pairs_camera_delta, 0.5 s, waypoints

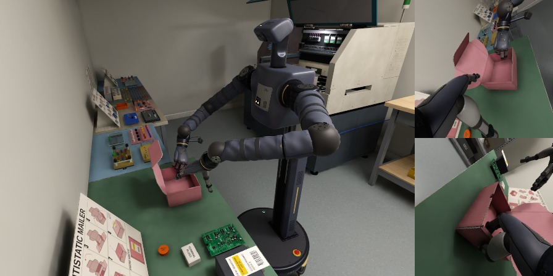R -152 183 1230, -35 87 35, 28 45 -85, 3, tips 13 34 123, 22 51 124, 7 52 122, -10 43 56, -22 42 51. L -37 182 926, 1 88 48, 81 27 -52, 96, tips 11 16 121, 24 -129 111, 4 -131 118, -15 -130 111, -34 -117 93. Base. Camera 1613, -5 -89 -45

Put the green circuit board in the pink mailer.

R: position x=-1 y=+2 z=-1 rotation rx=-0.1 ry=-0.2 rz=-0.4 grip=+5 thumb thumb_x=+0 thumb_y=-4 thumb_z=+0 index index_x=+0 index_y=+3 index_z=+0 middle middle_x=-1 middle_y=+3 middle_z=+0 ring ring_x=+0 ring_y=+0 ring_z=+0 little little_x=+0 little_y=+0 little_z=+0 | L: position x=+28 y=+36 z=-31 rotation rx=+0.4 ry=+8.8 rz=+4.4 thumb thumb_x=+0 thumb_y=+0 thumb_z=+1 index index_x=+0 index_y=-2 index_z=-1 middle middle_x=+0 middle_y=+0 middle_z=+0 ring ring_x=+0 ring_y=+0 ring_z=+0 little little_x=+0 little_y=-1 little_z=-1 | base forward=-1 left=+0 turn_left=+0.0
